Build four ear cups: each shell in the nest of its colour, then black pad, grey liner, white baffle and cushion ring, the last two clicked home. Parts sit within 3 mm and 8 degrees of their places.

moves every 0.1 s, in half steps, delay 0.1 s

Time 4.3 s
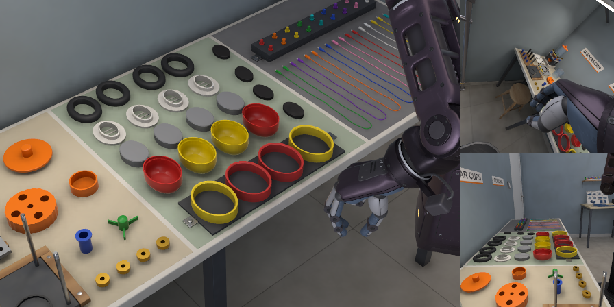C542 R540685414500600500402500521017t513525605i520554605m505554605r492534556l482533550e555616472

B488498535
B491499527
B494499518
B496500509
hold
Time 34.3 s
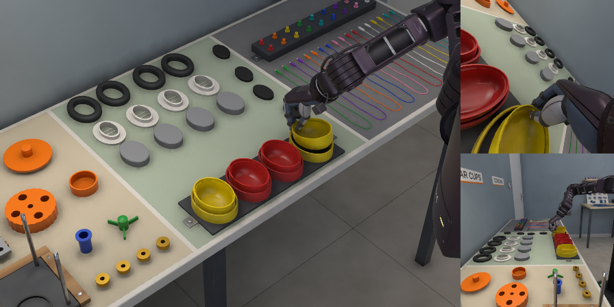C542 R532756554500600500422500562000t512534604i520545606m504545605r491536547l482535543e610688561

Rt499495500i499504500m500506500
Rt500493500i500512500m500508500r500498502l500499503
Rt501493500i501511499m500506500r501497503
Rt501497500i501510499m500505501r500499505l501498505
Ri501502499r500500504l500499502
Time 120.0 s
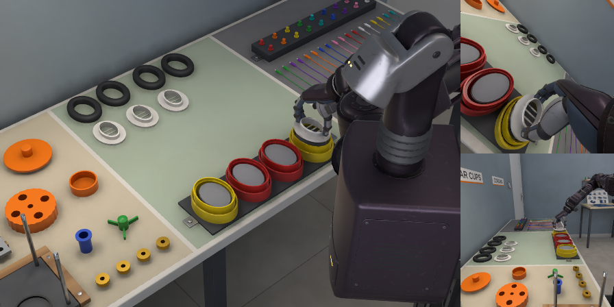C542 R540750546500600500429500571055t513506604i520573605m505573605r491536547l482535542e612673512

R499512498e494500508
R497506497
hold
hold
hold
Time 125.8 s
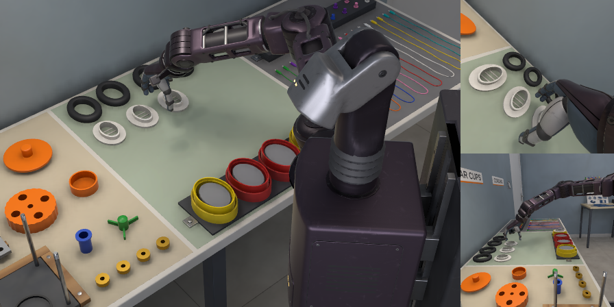C542 R451751569501600500435500576068t512499604i520579605m505580605r492534555l482533550e529685533

B510507500
hold
hold
hold
hold
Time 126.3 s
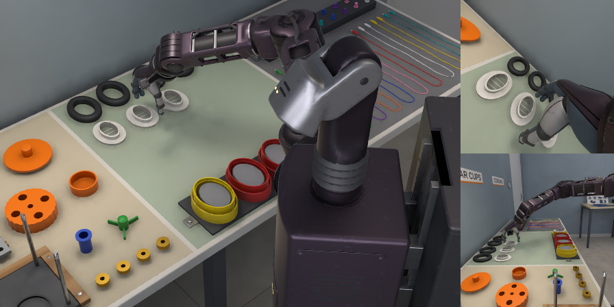C542 R451751569500600500435500576068t512499604i520579605m505580605r492534555l482533550e527685531

R496498495
hold
hold
hold
hold
R486510512
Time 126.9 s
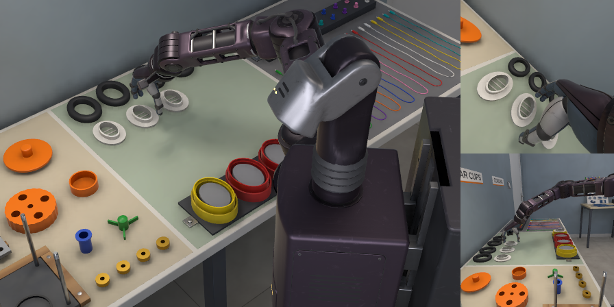C542 R450751568500600500435500576068t512499604i520579605m505580605r492534555l482533550e527685531

R475522526
R474532528
R480536520
R489536509
R497532503t500507500i500494500m500495500
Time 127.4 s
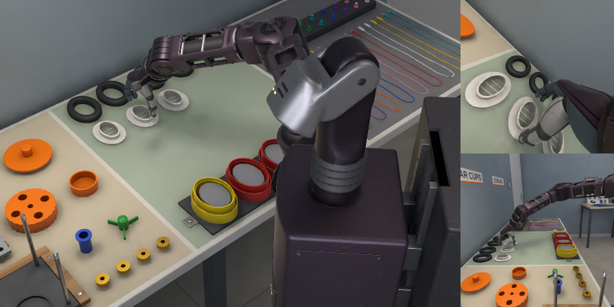C542 R445757573500600500435501576068t512499604i520579605m505580605r492534555l482533550e519689530

R500524500
R500516497i500494500m500495500
Rt500505500i500495500m500495500
Ri500498500m500499500
Rt501509500i500496500m500497500r500500499l501500499
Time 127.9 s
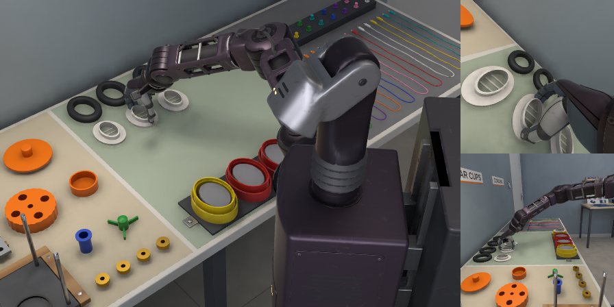C542 R445762574500600500435500576057t512504604i520574605m505574605r492534555l482533550e516691530

Rt501513500i500494500m500496500r500500498l501500498
Rt501514500i500493501m500495500
Rt501514500i499492501m500494500r500500498l500500498
Ri499491500r500500498l500500498
R505492496r500500498
R510472494r500500498l501500498
R530454483
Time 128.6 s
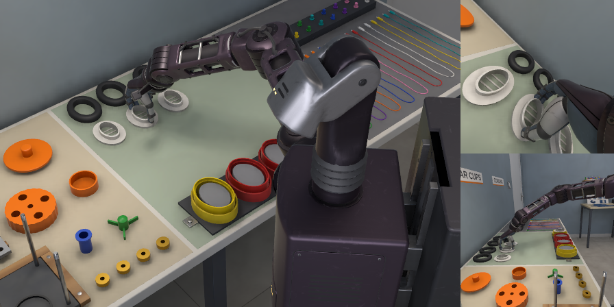C542 R446760574500600500435500576055t513506605i520573605m505573605r492534551l482533546e518690530

R555448466t501514499r500500498l500500498
R581452453500502500500
R594460447
R600468444r500501498l500501499
R601476443e599460481
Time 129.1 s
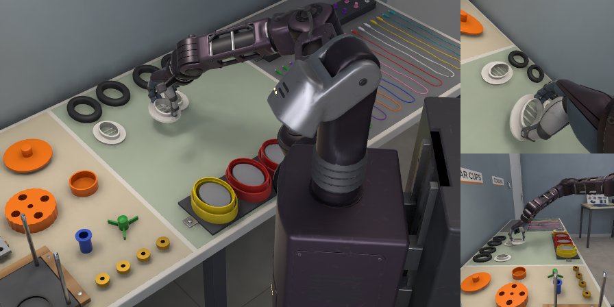C542 R465749564500600501436499577054t513506605i520573605m505573605r492534549l482533544e541679530

R600482442e596464474
R601484440e595466467
R604486441
R604490441m501495499r499501499l500501499
R604494441499502498500
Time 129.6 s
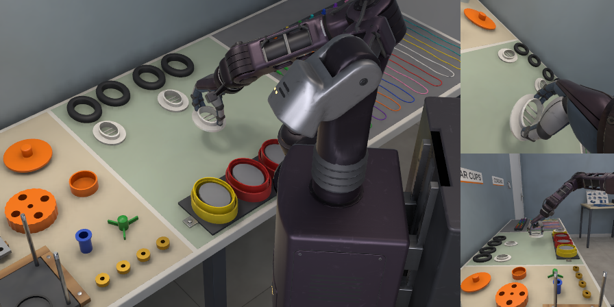C542 R487746551500600501436499577054t513506605i520573605m505573605r492535548l482534544e560672524

R601494440
R601496440
R603500442
R591502447
R570504459
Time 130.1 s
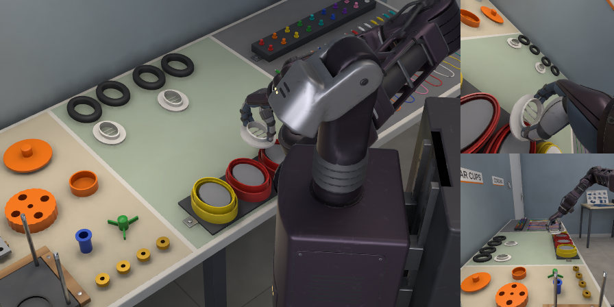C542 R515745536500600501437499577054t513506605i520573605m505573605r491536547l482535543e585664503

R543504474
R518502487
hold
hold
hold
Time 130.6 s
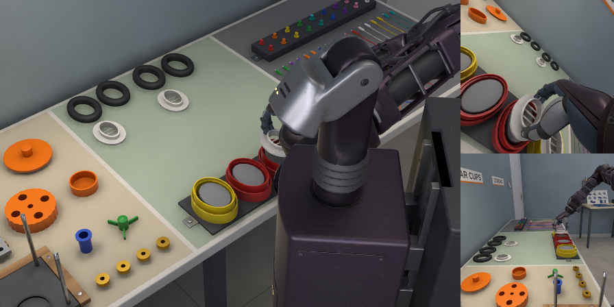C542 R521745532500600500436500577054t513506605i520573605m505573605r491536547l482535543e589662498

hold
R497500500
R496500501
hold
hold
hold
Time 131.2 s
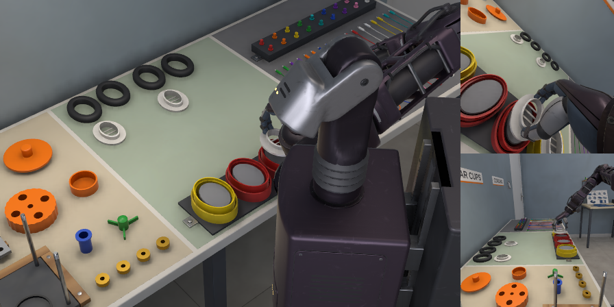C542 R521745533500600500436500577054t513506605i520573605m505573605r491536547l482535543e588662499

R505512493500490500500
R512524490500480500500
R509528492500480500500
R502524496
R497518497
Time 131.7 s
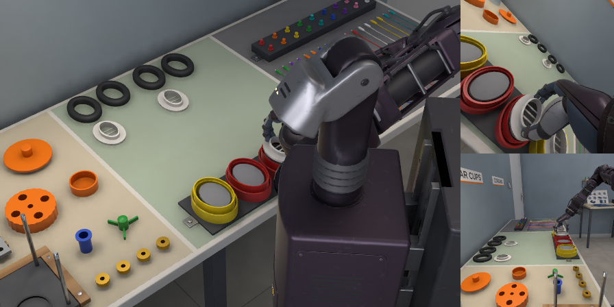C542 R523750532500600500428500570054t513506605i520573605m505573605r491536547l482535543e589664499

R499512498
hold
hold
hold
R497508497
R497514497
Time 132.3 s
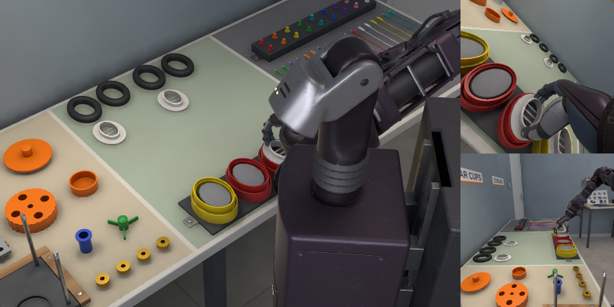C542 R523752532500600500428500570054t513506605i520573605m505573605r491536547l482535543e589666499

R499518498
R499522498
R499524498
Rt501511500i500494500m500496500
R500516500t500504500i500498500m500499500
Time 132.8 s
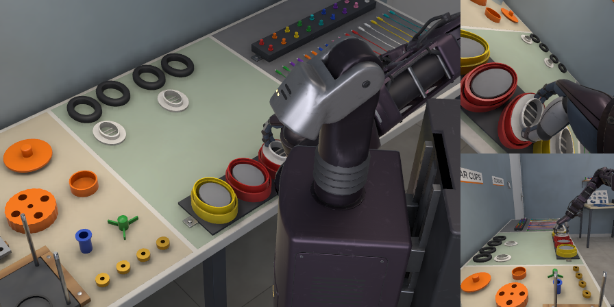C542 R522753531500600500428500570054t512506604i520573605m505573604r491536547l482535543e589667500

R500508500t500499500i500501500m500501500
R500500500t500496500i500503500m500503500
R499494498t500496500i500504500m500504500
hold
Rm500501500r500500501l500500501
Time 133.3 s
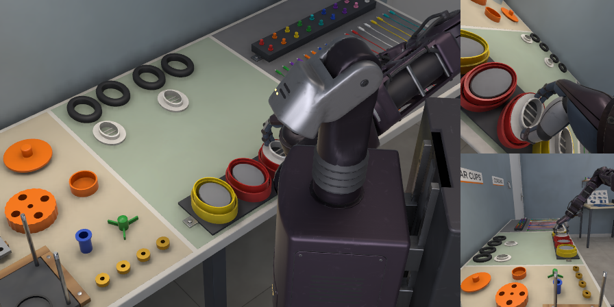C542 R523752532500600500428500570060t512503604i520576605m505575604r491536547l482535543e589666499

Rr500500503l500499503
R499498498m500500501r500499503l501497504
Ri500500501r500498505l500499503
R491490505t501497501i500502501m500503501r500500503
R482474516t501497500r500500503l500500501
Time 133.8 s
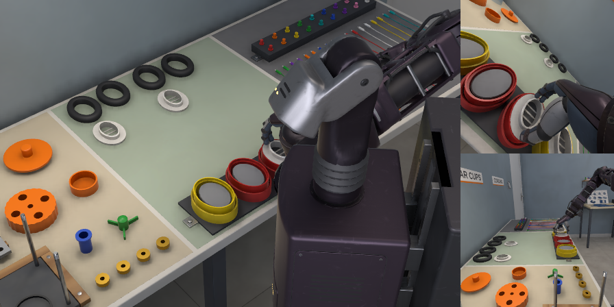C542 R523752532500600500428500570063t512501604i520578605m505577605r491534552l482533547e589665499

R460468534500502500500l501500501
R437478553500506500500r500500502l501500501e450494553
R419488568500508500500l501500501
R413494574500508500500l500500501
R414496572501506502500l500500501
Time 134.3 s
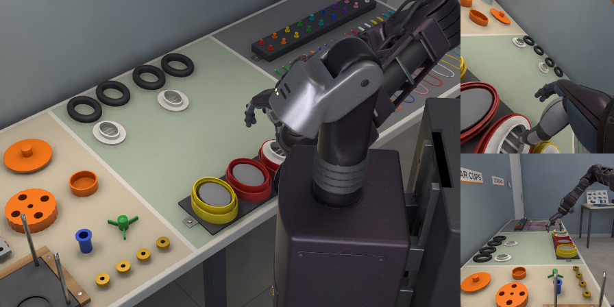C542 R509747544500600499431501573068t513499604i520579606m505579605r491535554l482533548e575662512

R416498571503506500500r500499501l500500501
R417500573503508500500
R416502574502508499500
R416504574501508502500l500500501
R417508573501506502500
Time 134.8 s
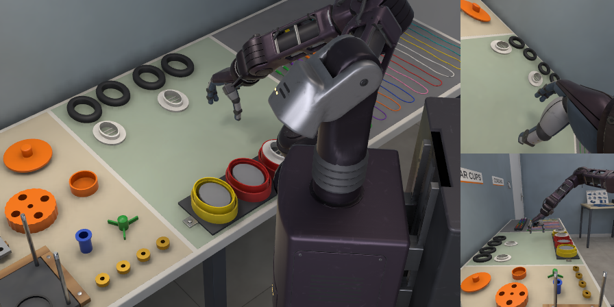C542 R491747561501600499435501576068t513499604i520579606m505579605r491534555l482533549e559666523

R417510575503508500500
R419512574503508500500
R428512566503506500500
R443512551503504500500
R465508533
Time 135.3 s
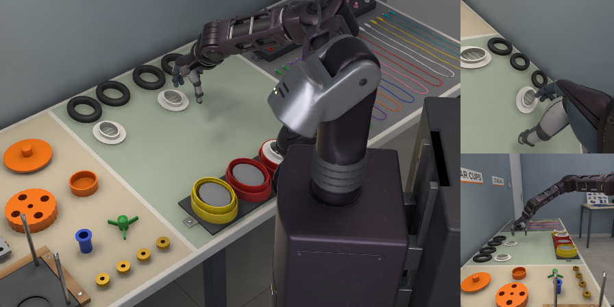C542 R469750580500600499440501580068t513499604i520579606m505579605r491534555l482533550e536680531

R486502514503502500500
hold
hold
hold
hold
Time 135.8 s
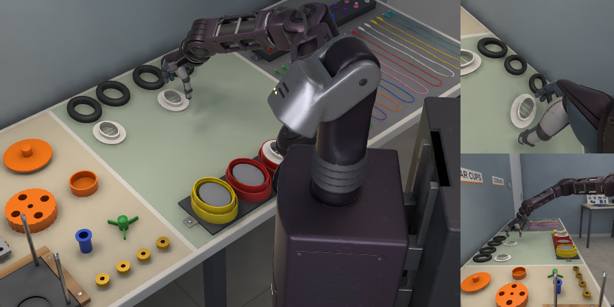C542 R466751583500600500441500581068t513499604i520579606m505579605r491534555l482533550e533682531

hold
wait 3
R489510512
R478522524
R475534526
R481538518
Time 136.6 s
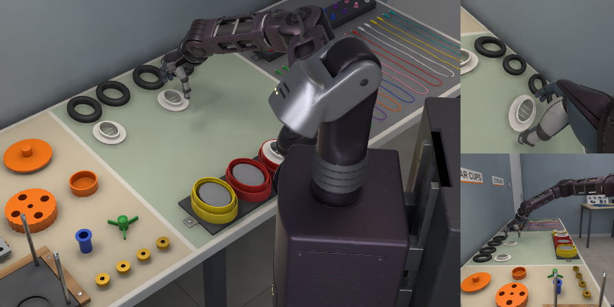C542 R464753586500600500441500581068t513499604i520579606m505579605r491534555l482533550e530684531

R491536508
R497530503t500507501i500496500m500495500
R500522500i500491500
R500516497i500497500m500495500
Rt500504500i500497500m500495500
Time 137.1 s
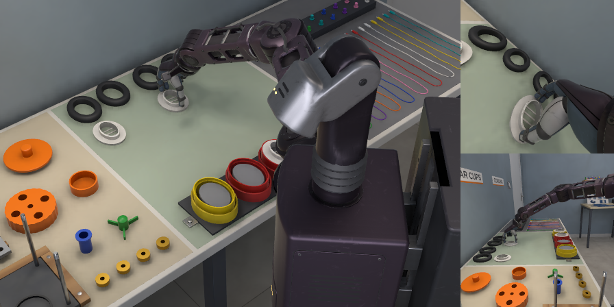C542 R462761589500600500441500581059t513503605i520574606m505575605r491534555l482533550e523690530

Rt500502500i500501500m500499500
Rt500507500i499498500m500497500r500500498l501500499
R500502497t500512500i499495500m500495499l501500498
Rr500500497
Rt500512500i500494500m500494500l501500498
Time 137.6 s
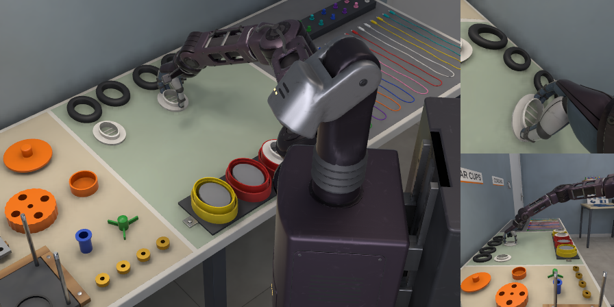C542 R462762589500600500441500581056t513505605i520574606m505573605r491534553l482533548e523690530

Rm500494500r500500498l501500498
R503490495r500500498
R508472491r500500498l500500498
R526454481500498500500
R550446463t501512499r500500498l500500498
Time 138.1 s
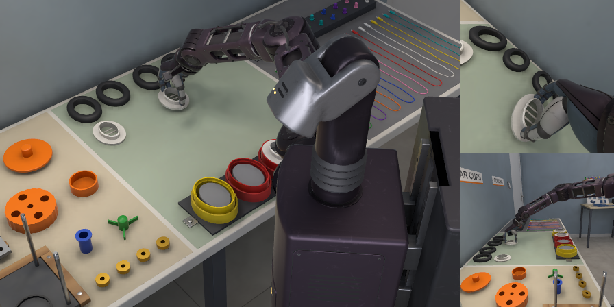C542 R463759588500600500441500581056t513505605i520574606m505573605r492533551l482533546e525689531

R574450448500496500500
R587458439e596436487
R595468436499496498500i499494500r500501498l500501499
R596474434497496500500
R596480434
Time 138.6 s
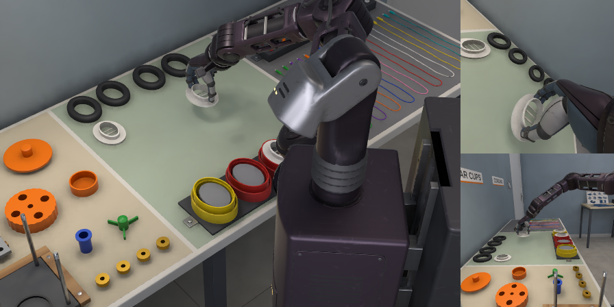C542 R485748574500600501438499579055t513505605i520574606m505573605r492534548l482534544e551670527

R595484433499496498500
R597488431499496498500
R598490433
R598494433498496501500
R596498434
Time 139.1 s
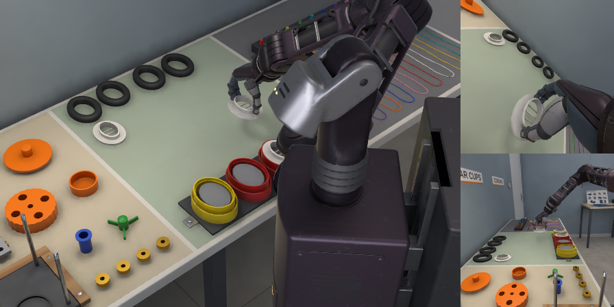C542 R509745558500600501436499577055t513505605i520574606m505573605r492534548l482534544e572660514

R589500438499496498500
R580504446499496498500
R556504461
R527502480
R505500493
